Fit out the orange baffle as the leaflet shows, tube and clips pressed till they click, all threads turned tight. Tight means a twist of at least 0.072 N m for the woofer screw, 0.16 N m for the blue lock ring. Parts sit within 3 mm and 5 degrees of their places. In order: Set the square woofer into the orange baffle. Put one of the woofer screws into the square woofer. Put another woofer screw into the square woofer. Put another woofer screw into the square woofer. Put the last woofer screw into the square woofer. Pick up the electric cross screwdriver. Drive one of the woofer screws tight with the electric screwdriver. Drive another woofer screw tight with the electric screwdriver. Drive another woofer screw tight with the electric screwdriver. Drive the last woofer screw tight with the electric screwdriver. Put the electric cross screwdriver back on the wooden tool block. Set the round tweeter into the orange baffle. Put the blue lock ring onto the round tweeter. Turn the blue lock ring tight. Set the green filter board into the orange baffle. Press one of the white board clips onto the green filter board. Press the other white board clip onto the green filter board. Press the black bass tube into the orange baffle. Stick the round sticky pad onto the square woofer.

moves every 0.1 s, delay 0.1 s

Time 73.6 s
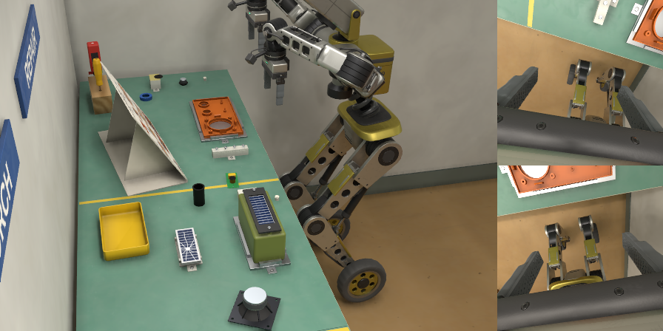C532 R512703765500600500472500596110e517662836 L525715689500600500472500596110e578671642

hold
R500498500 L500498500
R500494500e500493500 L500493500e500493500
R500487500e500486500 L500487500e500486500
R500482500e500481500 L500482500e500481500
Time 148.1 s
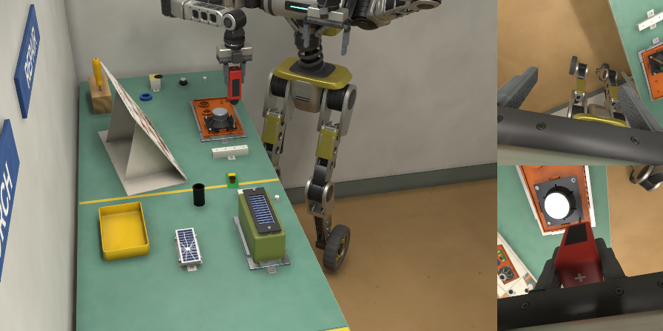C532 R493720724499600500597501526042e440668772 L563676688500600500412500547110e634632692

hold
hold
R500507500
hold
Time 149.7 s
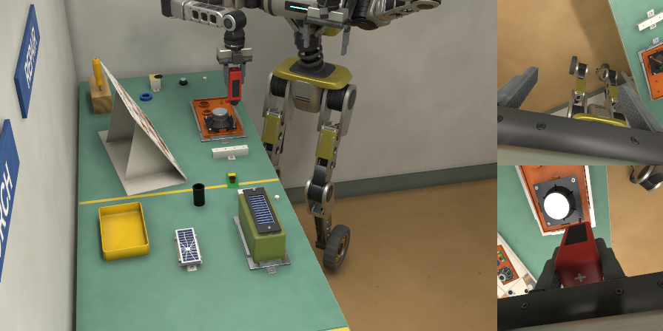C532 R493721724499600500597501526042e440669772 L563676688500600500412500547110e634633692

R500506500
hold
hold
hold
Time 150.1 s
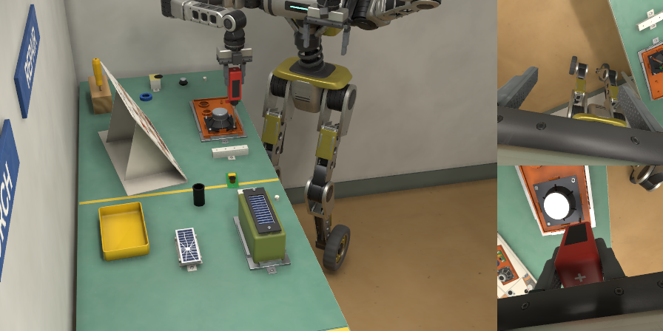C532 R493721724499600500597501526042e440669772 L563676688500600500412500547110e634633692

hold
R500506501
hold
hold
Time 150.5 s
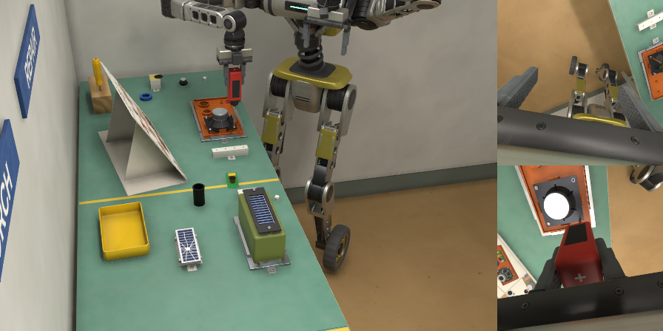C532 R493722724499600500597501526042e440669772 L563676688500600500412500547110e634633692

hold
hold
hold
R500505500500501499500
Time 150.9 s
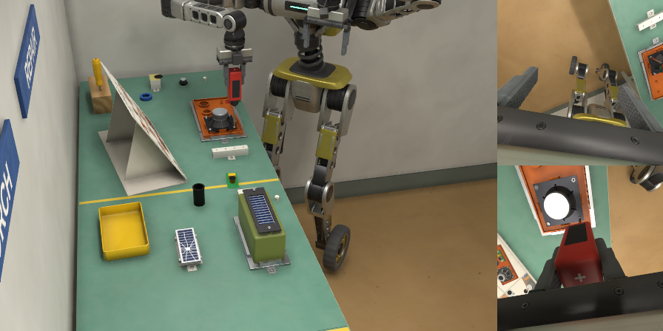C532 R493722724499600500596501527042e440669772 L563676688500600500412500547110e634633692

hold
hold
hold
R500506500
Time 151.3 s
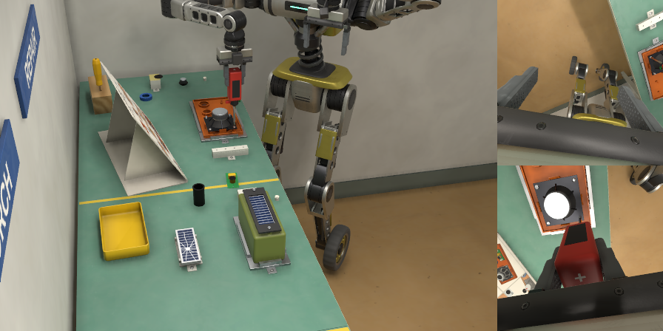C532 R493722724499600500596501528042e440669772 L563676688500600500412500547110e634633692

hold
hold
hold
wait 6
R500503500500497500500
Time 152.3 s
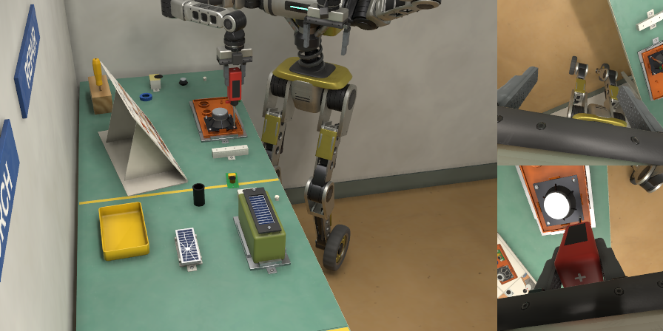C532 R493722724499600500596501527042e440669772 L563676688500600500412500547110e634633692

R500500500500492500500
R500498500500493500500
R500495501
R500488502
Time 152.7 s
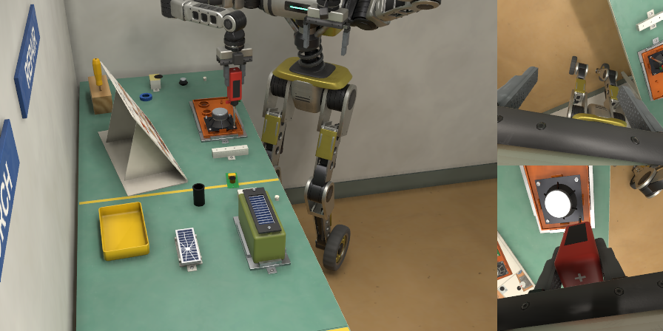C532 R493722724499600500594501535042e440669772 L563676688500600500412500547110e634633692

R500483506
R501485519500502500500e495488512
R500490531500504500500e492493520
R495495536500504500500e490497528
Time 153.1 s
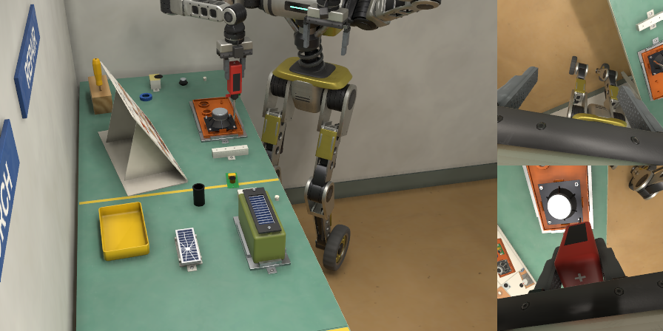C532 R494716728499600499594501534042e439666775 L563676688500600500412500547110e634632693

R490499535500504500500
R489501528500503500500
R491501520501502500500
R495500511
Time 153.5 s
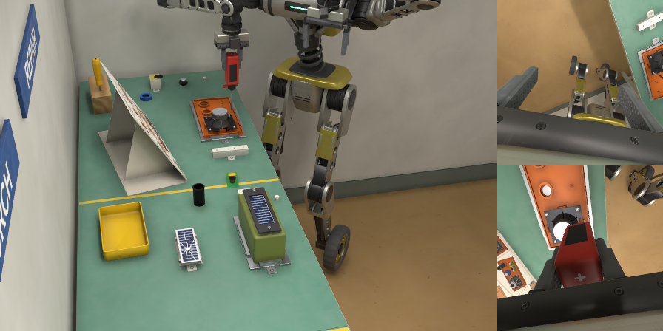C532 R490715742499600499596501528042e435665788 L563676688500600500412500547110e634633693

hold
hold
hold
R500505499
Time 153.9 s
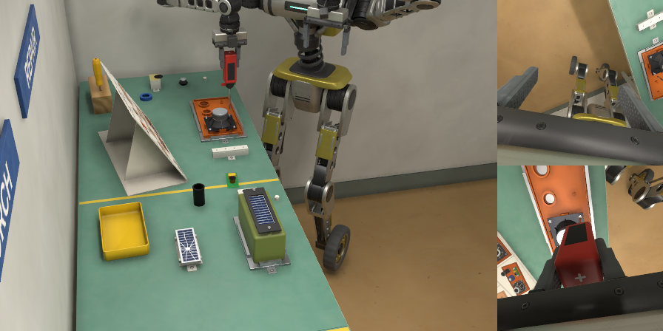C532 R489715745499600500596501528042e434666791 L563676688500600500412500547110e634633693

R499511499
R499511500499500499500
R500509500
R500508500500500500500
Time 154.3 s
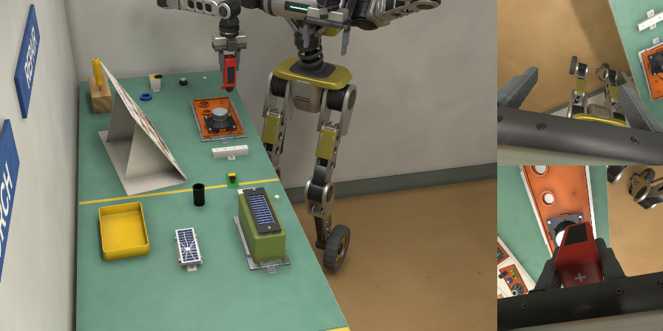C532 R489719745500600499596500528042e434668792 L563676688500600500412500547110e634633693

R500507500
R500507500
hold
hold
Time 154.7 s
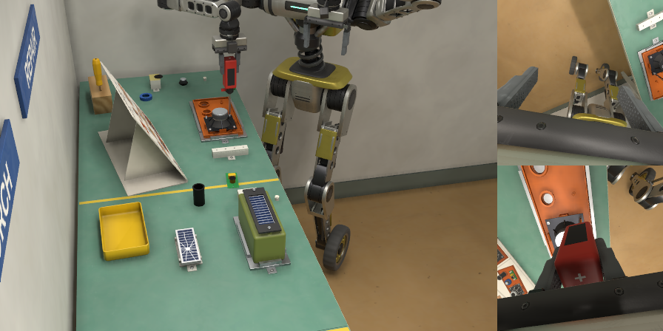C532 R489720745499600500596501528042e434668792 L563676688500600500412500547110e634632693

hold
hold
R500507500
hold
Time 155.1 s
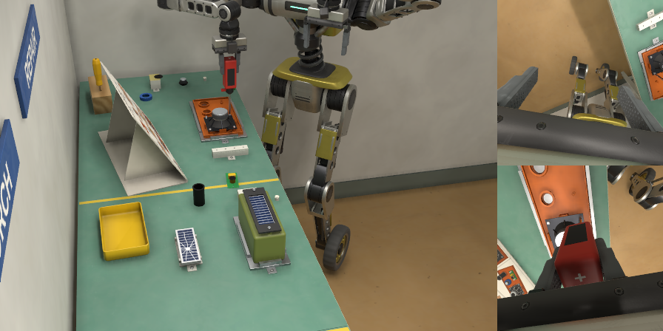C532 R489720745499600500596501528042e434668792 L563676688500600500412500547110e634633692

hold
hold
hold
hold
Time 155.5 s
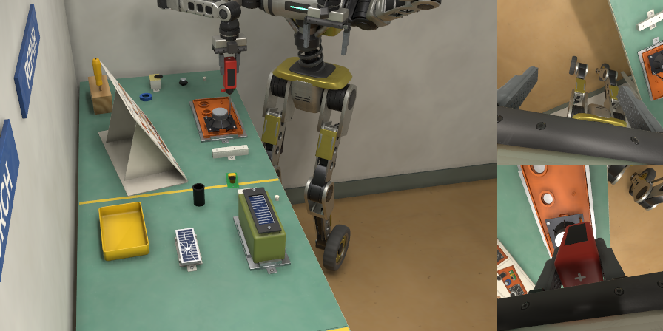C532 R489721745499600500596501528042e434668792 L563676688500600500412500547110e634633692

R500507500
hold
hold
hold
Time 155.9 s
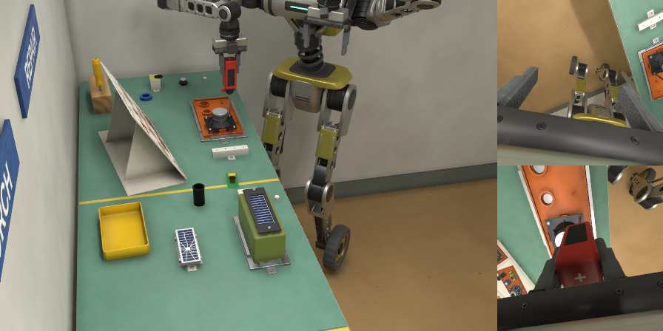C532 R489721745499600500596501528042e434669791 L563676688500600500412500547110e634633693

hold
hold
hold
hold
